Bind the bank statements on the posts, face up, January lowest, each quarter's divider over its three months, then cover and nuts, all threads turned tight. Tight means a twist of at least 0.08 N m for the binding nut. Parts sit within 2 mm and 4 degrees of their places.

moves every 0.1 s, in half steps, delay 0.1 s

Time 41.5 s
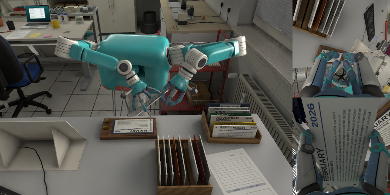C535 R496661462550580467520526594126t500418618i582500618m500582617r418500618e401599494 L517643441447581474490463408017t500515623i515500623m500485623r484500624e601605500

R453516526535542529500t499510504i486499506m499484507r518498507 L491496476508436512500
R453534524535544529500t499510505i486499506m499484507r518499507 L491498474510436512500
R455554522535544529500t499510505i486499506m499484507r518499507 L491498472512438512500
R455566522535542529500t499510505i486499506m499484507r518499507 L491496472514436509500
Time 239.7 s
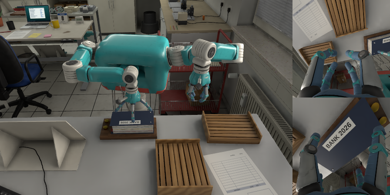C535 R477679471502600500499500600126t500429624i591500613m500571623r413500615e405625487 L549638442500600500413500450033t500523623i523500623m500477623r477500623e596609491

R474388507r495500496
R453388514i501500499r496500497
R423390519e431430523
R399396524e407422536
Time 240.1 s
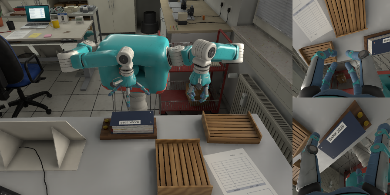C535 R471653473502600500499500600126t500428624i596500609m500572624r406500610e401612489 L549638442500600500413500450033t500524623i523500623m500477623r477500623e596609491

R385416527e396436544
R379438527e394450552
R379462527e390468558
R379482527e392492558
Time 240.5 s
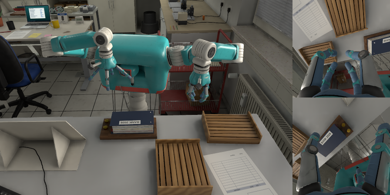C535 R447635478503600500499500600126t500428624i596500609m500572624r404500609e379598499 L549638442500600500413500450033t500524623i523500623m500477623r477500623e596609491

R379494527e396510560
R379498527
R379498527
R379496527 L498496502
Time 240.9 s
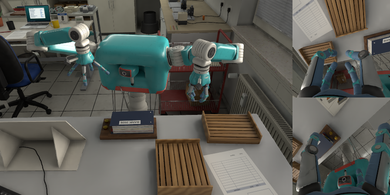C535 R424633484503600500500500600126t500428624i596500609m500572624r404500609e356599514 L549638442500600500413500450033t500524623i523500623m500477623r477500623e596609491

R383498527 L488502504500504500500
R391498526 L472508507500510498500
R411498522502500500500 L446516512500518496500
R435496517 L423524517500524496500
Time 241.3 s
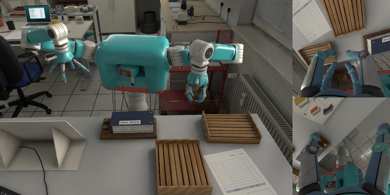C535 R394633490502600500500500600126t500428624i596500609m500572624r404500609e339604532 L546639443501600500411501454033t500523623i523500623m500477623r477500623e595610490

R462496508 L403532520500532496500
R484498503 L391536524502536496500e444492454
L385536525502536496500e432490451
L385536525502536496500e422500447
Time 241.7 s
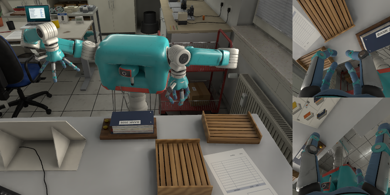C535 R385633493503600501500499600126t500428624i596500609m500572624r404500609e336605540 L526646447504600500403504475033t500524623i523500623m500477623r477500623e585610481

L385538525502536496500
L385538525502538496500
L385536525502538496500
L385538525502536496500
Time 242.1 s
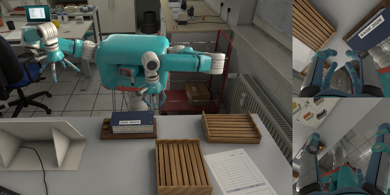C535 R385633493502600501500499600126t500428624i596500609m500572624r404500609e335605540 L504654452507600500400507499033t500524623i523500623m500477623r477500623e566611469

R500496502 L385538527504536496500
L385538527504538496500
L385538525504538496500
L385538525504536496500
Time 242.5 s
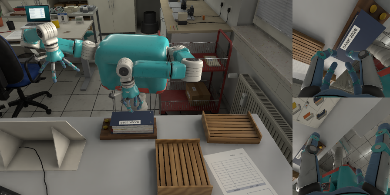C535 R385633492502600501500499600126t500428624i596500609m500572624r404500609e336605540 L475664459512599500406511531033t500524623i523500623m500477623r477500623e541616464

L385536525504536496500
L387536527504536496500
L397536524504534496500
L411536522504530498500
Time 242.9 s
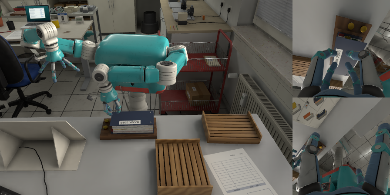C535 R385633493502600501500499600126t500428624i596500609m500572624r404500609e336605540 L450673464516599500419513557033t500524623i523500623m500477623r477500623e514621467

L439538514504520498500
L464542509502512500500
L488552504500506500500
L504556502
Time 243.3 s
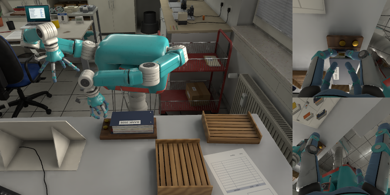C535 R385633493502600501500499600126t500428624i596500609m500572624r404500609e336605540 L435682468518598500429513570033t500524623i523500623m500477623r477500623e498626475

L508548502
L506536502
L504520502
L502508502
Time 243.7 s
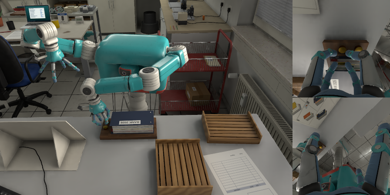C535 R385633492502600501500499600126t500428624i596500609m500572624r404500609e336605540 L436692468518598500430513570033t500524623i523500623m500477623r477500623e498632474

L502502500
hold
hold
hold
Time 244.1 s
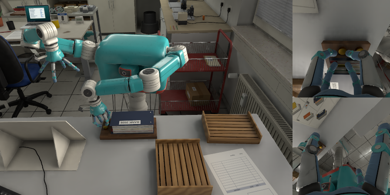C535 R385633493502600501500499600126t500428624i596500609m500572624r404500609e336605540 L436695468518598500430513570033t500524623i523500623m500477623r477500623e498633474

L500496504500502502500
L500498506500502504500
L502502506
L502508506500500502500
L502518504
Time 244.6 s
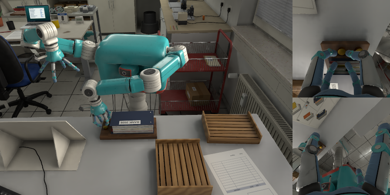C535 R385633493502600501500499600126t500428624i596500609m500572624r404500609e336605540 L437695469516599500430511571033t500524623i523500623m500477623r477500623e500633473

L504524502
L504524502
L504522502
L502516502500500504500
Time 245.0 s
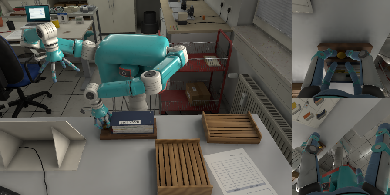C535 R385633492502600501500499600126t500428624i596500609m500572624r404500609e336605540 L437700469516599500430511571033t500524623i523500623m500477623r477500623e500636473

L498510502498500508500
L494502500499500514500
L488500500499500520500
L488498500501500518500
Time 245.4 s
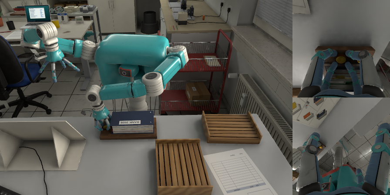C535 R385633493502600501500499600126t500428624i596500609m500572624r404500609e336605540 L436703469510600500430507571033t500524623i523500623m500477623r477500623e503638472

L492498500500500512500
hold
L498498502
hold
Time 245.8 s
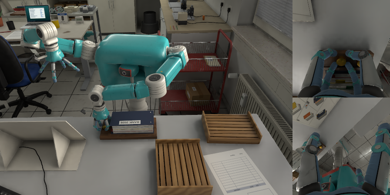C535 R385633493502600501500499600126t500428624i596500609m500572624r404500609e336605540 L434703469500600500429500571034t500524623i523500623m500477623r477500623e506639470

hold
L508498502t500497500i495500500m500504500r504500500
L514500503t500496500i494500500m500505500r505500500
Lm500505500
L504498500t500496501i494500500m500505500r505500500
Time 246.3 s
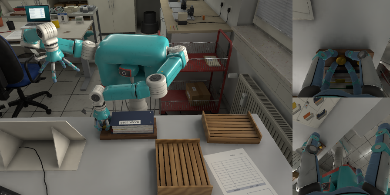C535 R385633493502600501500499600126t500428624i596500609m500572624r404500609e336605540 L436703469500600500429500571029t500521623i520500623m500479623r479500623e507639469

Lt500496501i494500500m500505500r505500500
Lt500495500i499500500m500503500r501500500
Lt500498499i497500499m500502499r502500499
L502498502t500495497i490500495m500509495r509500496
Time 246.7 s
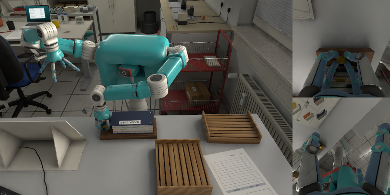C535 R385633493502600501500499600126t500428624i596500609m500572624r404500609e336605540 L436703469500600500429500571022t500517624i517500624m500482624r481500624e507639469

L498488502t500490495i483500492m500516492r516500492
L496472502t500487493i480500488m500520489r520500489
L494448502i481500490m500519490
L494428502r519500490
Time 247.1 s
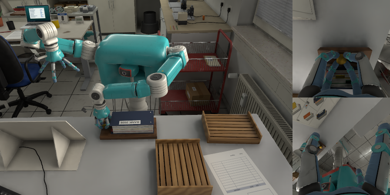C535 R385633492502600501500499600126t500428624i596500609m500572624r404500609e336605540 L436701469500600500429500571019t500516623i515500623m500484623r483500623e507638469

L496418502
L500418502
L508434502500490500500
L516454501500476500500
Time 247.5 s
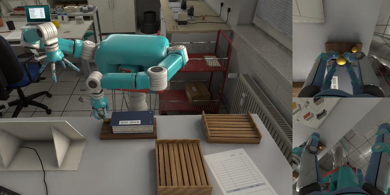C535 R385633493502600501500499600126t500428624i596500609m500572624r404500609e336605540 L435683469500600500429500570019t500516623i515500623m500484623r483500623e507629469

L528476497500454500500
L542490494500434502500
L552498496500416502500
L560498496500404500500
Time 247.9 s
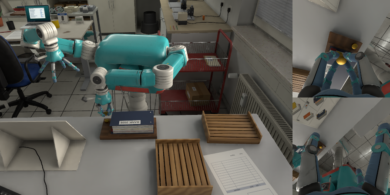C535 R385633492502600501500499600126t500428624i596500609m500572624r404500609e336605540 L442679468499600500407499536019t500516623i515500623m500484623r483500623e513625467

L562498494500400500500
L562498494500398500500
L562498494500398500500
L562496494500398500500
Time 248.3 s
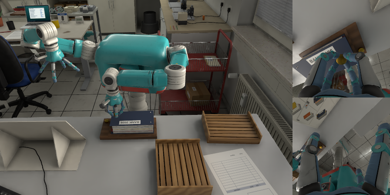C535 R385633492502600501500499600126t500428624i596500609m500572624r404500609e336605540 L454679467500600500404500471019t500516623i515500623m500484623r483500623e527624464

L562496496500398500500
L562498496500398500500
L560498494500398500500
L560496494500400500500
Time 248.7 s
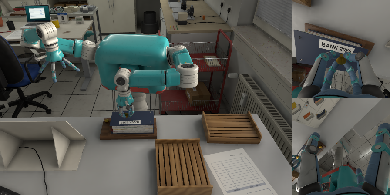C535 R385633493502600501500499600126t500428624i596500609m500572624r404500609e336605540 L469679464500600500460500408019t500516623i515500623m500484623r483500623e540622463

L562496496500400500500e558482510
L562498496500398500500
L560496494500400500500
L562498494500400500500
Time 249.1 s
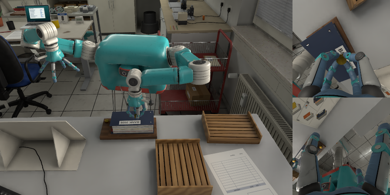C535 R385633493502600501500499600126t500428624i596500609m500572624r404500609e336605540 L483679463500600500535500406019t500516623i515500623m500484623r483500623e553619464

L558498496500408500500
L550496496500418500500
L536496497500440500500
L524498499500460500500
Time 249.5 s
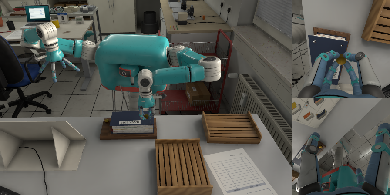C535 R385633493502600501500499600126t500428624i596500609m500572624r404500609e336605540 L495679461500600500585500447019t500516623i515500623m500484623r483500623e565617468

L512498500500480500500
L502496500500494500500
hold
hold
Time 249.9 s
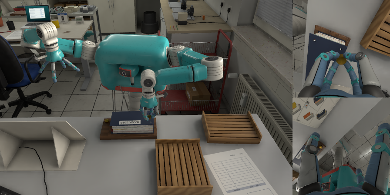C535 R385633493502600501500499600126t500428624i596500609m500572624r404500609e336605540 L497679461500600500591500459019t500516623i515500623m500484623r483500623e568617469

hold
L506498506
L510498508
L512498510
L512496508
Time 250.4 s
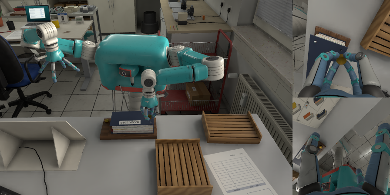C535 R385633493502600501500499600126t500428624i596500609m500572624r404500609e336605540 L498679461500600500591500459019t500516623i515500623m500484623r483500623e569617469

hold
L502498504
hold
hold
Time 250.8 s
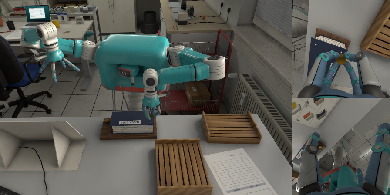C535 R385633493502600501500499600126t500428624i596500609m500572624r404500609e336605540 L499679462500600500591500459019t500516623i515500623m500484623r483500623e571616470

hold
L500500502500496500500
L500504502500490500500
L500506502500488500500
L500508500500490500500
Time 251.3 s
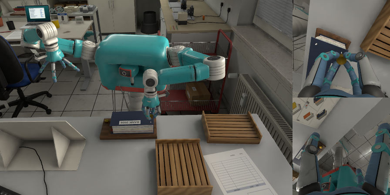C535 R385633493502600501500499600126t500428624i596500609m500572624r404500609e336605540 L499679462500600500592500461019t500516623i515500623m500484623r483500623e571617470

L500508500500490500500
L500506502500490500500
L498506502500490502500
L498506502500490502500
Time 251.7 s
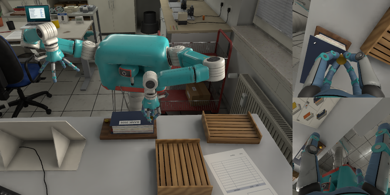C535 R385633493502600501500499600126t500428624i596500609m500572624r404500609e336605540 L499682462500600500595500469019t500516623i515500623m500484623r483500623e570618470

L500506502500490500500
L500506502498490500500
L500504502
L502504502500498500500
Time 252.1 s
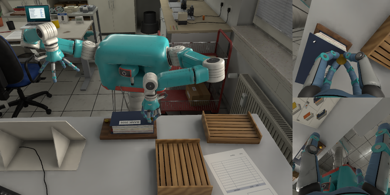C535 R385633493502600501500499600126t500428624i596500609m500572624r404500609e336605540 L499684462500600500597500477019t500516623i515500623m500484623r483500623e570619469

L502502500
L500502500
L500502502
L500502502
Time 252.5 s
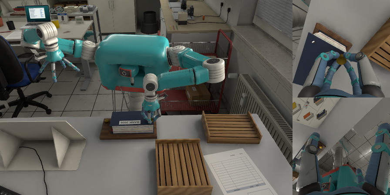C535 R385633493502600501500499600126t500428624i596500609m500572624r404500609e336605540 L499685462500600500597500478019t500516623i515500623m500484623r483500623e570620469

L500502500i481499490m499518491r518499491
L500502500
L500502502
L500502502
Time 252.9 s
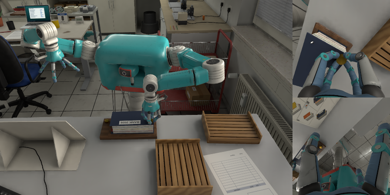C535 R385633493502600501500499600126t500428624i596500609m500572624r404500609e336605540 L499686462500600500597500478019t500516623i515500623m500484623r483500623e570620469

L500498502
hold
hold
hold
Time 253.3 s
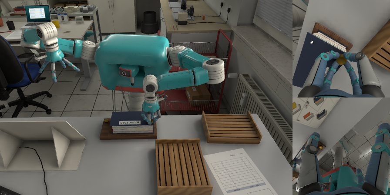C535 R385633492502600501500499600126t500428624i596500609m500572624r404500609e336605540 L499687462500600500597500478019t500516623i515500623m500484623r483500623e570620469

hold
Li481499490m499518491r519499491
Li481499490m499518491r519499491
L502496502500512500500i481499490m499518491r519499491
L502496502500530500500i481499489m499518490r519499490
L500496502500560498500i481499490m499518491r519499490
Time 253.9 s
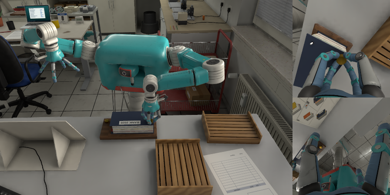C535 R385633493502600501500499600126t500428624i596500609m500572624r404500609e336605540 L499686462499600500596501471019t500516623i515500623m500484623r483500623e570620469

L500496502500592498500i481499490m499518491r519499490
L500496502500610500500i481499490m499518491r519499490
L500498502500614500500i481499490m498518491r519499490
L500498502500614498500i481499490m498518491r519499490e502498500
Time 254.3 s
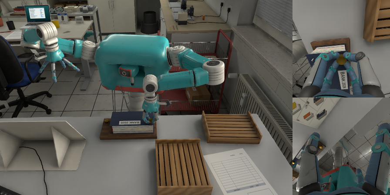C535 R385633493502600501500499600126t500428624i596500609m500572624r404500609e336605540 L499686462500600500554500416019t500516623i515500623m500484623r483500623e570622469

L500498502500614498500i481499490m498518491r519499490
L500498502500614500500i481499490m498518491r519499490
L500498502500616500500i481499490m498518491r519499490
L502498504500616500500i481499489m498518490r519499490
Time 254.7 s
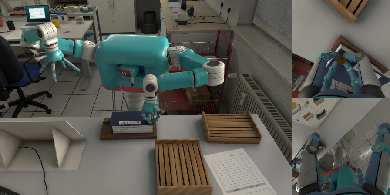C535 R385633493502600501500499600126t500428624i596500609m500572624r404500609e336605540 L499686462500600500472500404019t500516623i515500623m500484623r483500623e570622469

L500498504500616498500i481499489m498518490r519499490
L502498502500614498500i481499490m498518491r518499490e500500500
L500498500500614500500i481499490m498518491r519499490
L500498500500616500500i481499490m498518491r518499490
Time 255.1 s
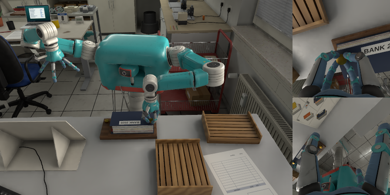C535 R385633493502600501500499600126t500428624i596500609m500572624r404500609e336605540 L499686462500600500408500460019t500516623i515500623m500484623r483500623e570624469

L500498502500616500500i481499489m498518490r519499490
L500498502500616500500i481499490m498518491r518499491
L500498502500616498500i481499490m498518491r518499491e502498500
L500498502500614498500i481499490m498518491r518499491
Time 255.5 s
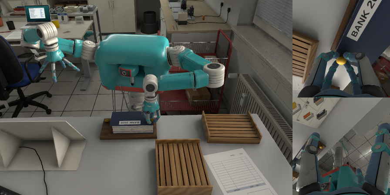C535 R385633493502600501500499600126t500428624i596500609m500572624r404500609e336605540 L499686462500600500411500545019t500516622i515500623m500484623r483500623e571625469

L500498502500614500500i481499490m498518491r518499491
L500498500500614500500i481499489m498518490r519499490
L502498500500614498500i481499489m498518490r519499490
L500498502500616498500i481499489m498518490r519499490
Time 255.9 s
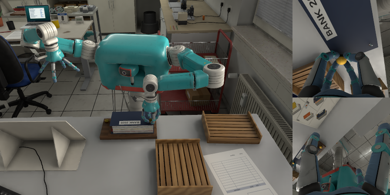C535 R385633493502600501500499600126t500428624i596500609m500572624r404500609e335605540 L499686462500600500466500594019t500516622i515500623m500484623r483500623e571626469

L500498502500616500500i481499490m498518491r518499490
L500498502500614500500i482499490m498518491r518499490e500500500
L500498500500614498500i482499490m498518491r518499490
L500498500500614498500i482499490m498518491r518499491
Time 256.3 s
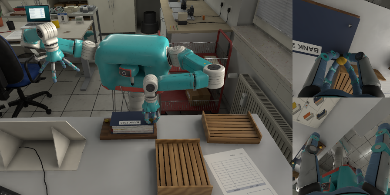C535 R385633493502600501500499600126t500428624i596500609m500572624r404500609e335605540 L499686463500600500560500580018t500516622i515500623m500484623r483500623e571627469

L500500502500614500500i481499490m498518491r518499491
L502498502500586500500i481499490m498518491r518499491
L500498502500538498500i482499490m498518491r518499491
Li481499490m498518491r519499491
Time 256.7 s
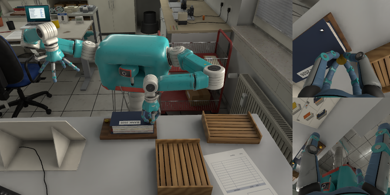C535 R385633493502600501500499600126t500428624i596500609m500572624r404500609e336605540 L499686462500600500597500523019t500516622i515500623m500484623r483500623e571628469

L500498502500500500500i481499490m498518491r519499490
Lt500489495i482499491m498517492r518499491
L500500500500496500500t500495498i491499496m499508496r509499496
L500500500500490500500t500501500i499500500m500501500r500500501
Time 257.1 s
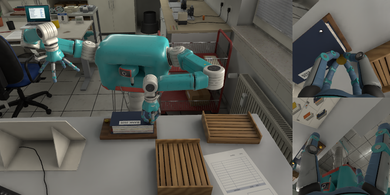C535 R385633493502600501500499600126t500428624i596500609m500572624r404500609e336605540 L499686462500600500598500522019t500516623i515500623m500484623r483500623e571628468

L500500502500480500500t500501500i501500500m500498500r498500500
L502500502500468500500t500502500i503500500m500497500r497500500e498496500
L502500502500444500500t500503499i504500499m500496499r497500499
L500496500500414502500t500508500i509500500m500492500r493500500
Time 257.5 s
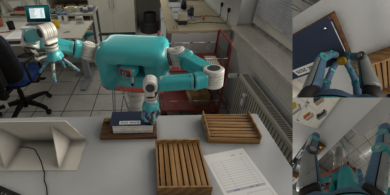C535 R385633493502600501500499600126t500428624i596500609m500572624r404500609e336605540 L499687462500600500591500541024t500519623i517500623m500481623r480500623e571627468

L500496500500398502500i508500500r494500500
L500498502500394500500t500504500r496500500e498492500
L500498502500392500500t500501500m500498500
L498496502498392500500
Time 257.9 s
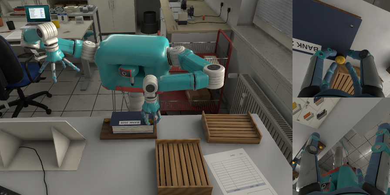C535 R385633492502600501500499600126t500428624i596500609m500572624r404500609e336605540 L499687462500600500537500593038t500525623i525500623m500475623r475500623e571627469

L500498502500392500500
L500498500500394502500
L500498500498392502500
L500496502498392500500e500492500
